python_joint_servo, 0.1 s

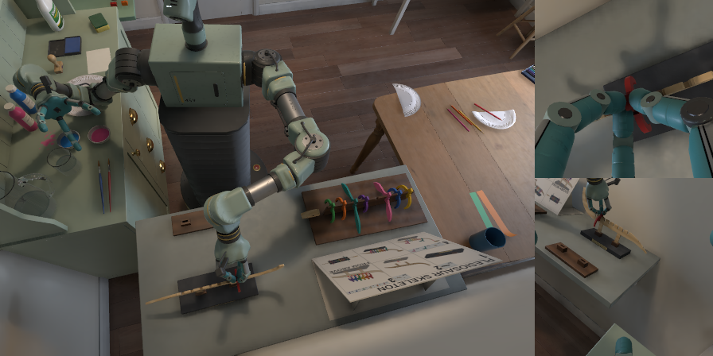R joints -19 40 79 136 -81 91 -128, 266 -362 260, 74 67 -7, 65 -74 -18, 142, tips 0 -82 147, 71 41 147, -71 41 147. L joints 98 22 -95 84 -146 95 -35, 682 121 133, 57 12 -81, 29 -96 5, 2, tips 0 14 146, 6 -3 146, -6 -4 144. Torso joints 375. Base. Camera 796 158 1017, -43 6 -90, 3 100 5
right.servo_j([-0.338, 0.691, 1.377, 2.381, -1.412, 1.590, -2.225])
right.gripper.move(0.142)
right.move_thumb(0.000, -0.082, 0.147)
right.move_index(0.071, 0.041, 0.147)
right.move_middle(-0.071, 0.041, 0.147)
left.servo_j([1.714, 0.381, -1.665, 1.471, -2.542, 1.661, -0.616])
left.gripper.move(0.002)
left.move_thumb(0.000, 0.014, 0.146)
left.move_index(0.006, -0.003, 0.146)
left.move_middle(-0.006, -0.004, 0.144)
torso.move(0.375)
base.move(0.000, 0.000, 0.000)

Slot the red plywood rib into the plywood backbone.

left.servo_j([1.705, 0.383, -1.668, 1.477, -2.549, 1.656, -0.607])
left.gripper.move(0.000)
left.move_thumb(-0.001, 0.003, 0.140)
left.move_index(0.000, 0.005, 0.141)
left.move_middle(0.002, 0.001, 0.138)
